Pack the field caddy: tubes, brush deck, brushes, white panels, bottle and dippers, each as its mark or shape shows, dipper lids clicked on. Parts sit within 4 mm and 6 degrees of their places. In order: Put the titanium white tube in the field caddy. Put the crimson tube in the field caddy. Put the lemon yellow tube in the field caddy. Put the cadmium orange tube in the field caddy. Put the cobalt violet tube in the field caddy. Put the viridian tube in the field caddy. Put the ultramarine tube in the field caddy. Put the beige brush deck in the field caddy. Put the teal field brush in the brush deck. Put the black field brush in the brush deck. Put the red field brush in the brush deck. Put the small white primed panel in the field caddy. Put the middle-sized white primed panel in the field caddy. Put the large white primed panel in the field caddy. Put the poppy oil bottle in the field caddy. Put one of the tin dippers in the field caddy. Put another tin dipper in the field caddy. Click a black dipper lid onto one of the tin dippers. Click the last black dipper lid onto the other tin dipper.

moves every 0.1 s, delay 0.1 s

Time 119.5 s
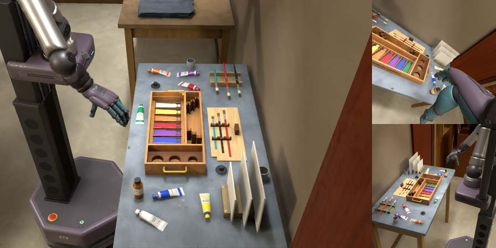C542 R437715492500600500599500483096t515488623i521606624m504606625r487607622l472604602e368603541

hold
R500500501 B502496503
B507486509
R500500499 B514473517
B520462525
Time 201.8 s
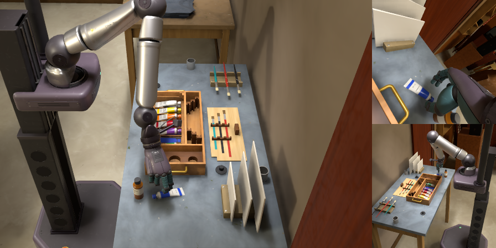C542 R482762460499600500538501407047t515516624i524578626m506578625r490540566l478539559e472642540

R499508499
hold
hold
hold
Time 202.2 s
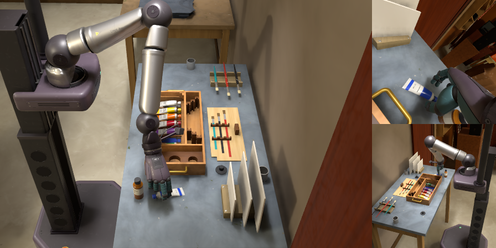C542 R482767459499600500532500405047t515516624i524578626m506578625r490540566l478539559e476650542

hold
R499510500t500506500i500494500m500495500e505516503
R499520500501500499500e510530508
R499521500i500494500m500495500e510532509
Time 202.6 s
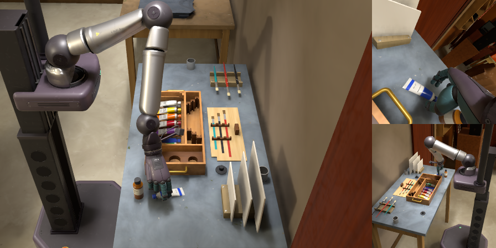C542 R482769459500600500532500405042t515519624i524575626m506576625r490540566l478539559e476651542

R499515500t500504500i500494500m500495500e507524508
Rt500504500i500494500m500495500
Rt500504500i500494500m500495500
Rt500504500i500494500m500495500
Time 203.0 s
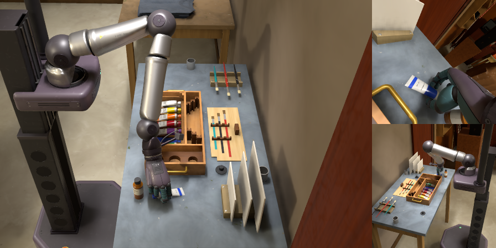C542 R482774459500600500532500405029t515524625i524568626m506569625r490540566l478539559e479659545

Rt500504500i500493500m500495500
Rt500500499i500499500m500495500
Rm500495500
Rt500505499i499495498m500499499
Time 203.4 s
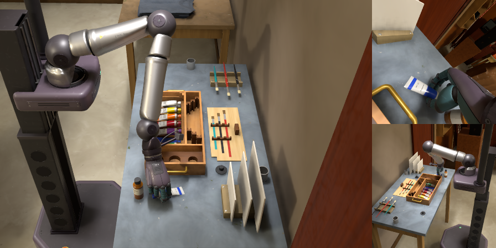C542 R482774459500600500532500405025t515524624i524565626m506564626r490540566l478539559e479660545

Rt501513498i499491498m500497498r500501498l500500499
Rt501519496i499489497m500495497r500500497l501500497
Rt502520495i498489497m500493497
Rr500500497l501501497
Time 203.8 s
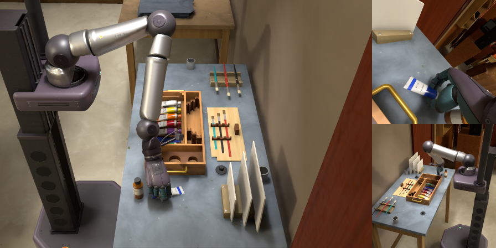C542 R482774459500600500532500405022t514526624i524563626m506564625r490540564l479539557e479660545

Rr500500497l501501497
hold
Rr500500497l500500498
hold
Rt503519495r500501497l500500498
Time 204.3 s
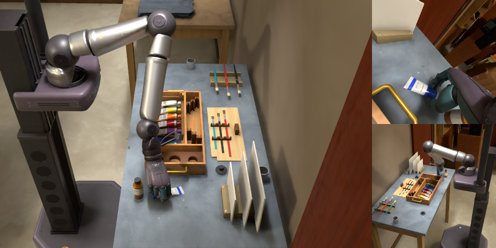C542 R482774459500600500532500405022t514526624i524563626m506564625r490540560l479540554e479660545

R499491500
R499475501500499500500
R499456504500495500500r500501499l500501499
R500439510500488499500e474438503
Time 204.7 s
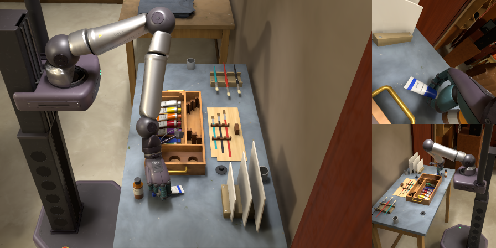C542 R482769459500600500533500406022t515526624i524564626m506564625r490541557l479540552e478657545

R500429516500480499500e464429507
R500425523500473498500r499501499l500501499e456427508
R500432530500465498500e455436509
R500447537500457498500e462452506
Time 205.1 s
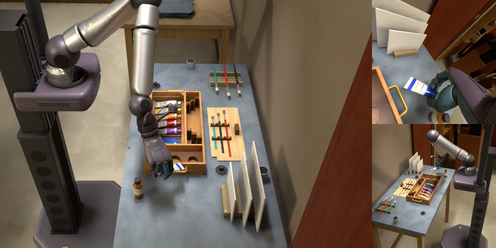C542 R483746465501600500554499416022t515526624i524564626m506564625r490542556l478541551e468635547

R501466542500451498500e474470502
R502483544499449498500e487485496
R502493544499448497500e496494491
R501498544499448497500
